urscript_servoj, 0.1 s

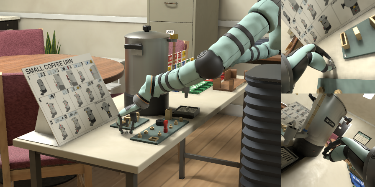R joints 23 45 -53 115 -3 -45 92, 451 -93 132, 38 38 -84, 86 18 47, 0, tips 11 37 104, 21 40 102, 2 41 102. L joints 31 49 -48 76 37 -63 92, 523 388 13, 0 0 -100, -86 -51 0, 11, tips 13 -23 105, 13 -57 105, 5 -37 57. Torso joints 309. Base. Camera -286 1744 548, 47 -85 -24, -88 -48 0
servoj([0.3974, 0.7841, -0.9293, 1.9994, -0.0601, -0.7832, 1.6015]) # right
rq_move(255) # right
set_thumb([0.011, 0.037, 0.104]) # right
set_index([0.021, 0.040, 0.102]) # right
set_middle([0.002, 0.041, 0.102]) # right
servoj([0.5468, 0.8606, -0.8291, 1.3184, 0.6458, -1.0918, 1.6109]) # left
rq_move(221) # left
set_thumb([0.013, -0.023, 0.105]) # left
set_index([0.013, -0.057, 0.105]) # left
set_middle([0.005, -0.037, 0.057]) # left
set_torso([0.309])
set_base([0.000, 0.000, 0.0000])

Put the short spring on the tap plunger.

set_thumb([0.011, 0.036, 0.104]) # right
set_index([0.021, 0.039, 0.101]) # right
set_middle([0.003, 0.041, 0.103]) # right
rq_move(210) # left
set_thumb([0.013, -0.020, 0.105]) # left
set_index([0.013, -0.059, 0.105]) # left
set_middle([0.005, -0.037, 0.060]) # left
set_base([0.000, 0.000, 0.0001])
